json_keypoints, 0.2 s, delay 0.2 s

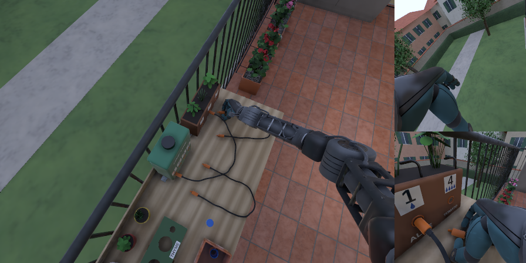R 634 -296 -1, 20 45 -87, 91 -41 0, 15, tips 17 26 106, 17 68 108, 7 44 74, -10 40 66. L 537 342 717, 0 0 -100, -100 0 0, 96, tips 15 12 123, 21 -106 124, 4 -106 125, -13 -107 122. Base. Head -19 66. Camera 216 -19 851, 39 -13 -91, -32 -95 0
{"right": {"points": [609.9, -350.0, 103.6, 617.9, -288.9, -0.8, 650.1, -303.1, -0.7], "thumb": [17.3, 25.8, 106.3], "index": [17.2, 68.2, 107.6], "middle": [6.7, 43.7, 73.9], "ring": [-10.2, 40.2, 65.6]}, "left": {"points": [536.3, 341.9, 837.0, 478.5, 341.8, 716.9, 594.5, 342.0, 717.1], "thumb": [15.0, 12.0, 123.1], "index": [21.1, -105.6, 124.2], "middle": [4.0, -106.2, 125.3], "ring": [-12.6, -106.9, 121.6]}, "base": [0.0, 0.0, 0.000], "head": [-0.331, 1.149]}

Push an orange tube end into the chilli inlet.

{"right": {"points": [609.7, -349.9, 103.5, 620.5, -290.0, -1.0, 647.0, -301.7, -0.9], "thumb": [17.3, 29.8, 106.3], "index": [17.2, 63.2, 107.6], "middle": [6.7, 43.7, 74.0], "ring": [-10.2, 40.2, 65.7]}, "left": {"points": [536.3, 341.6, 837.0, 478.5, 341.6, 716.9, 594.5, 341.7, 717.1]}, "head": [-0.329, 1.149]}
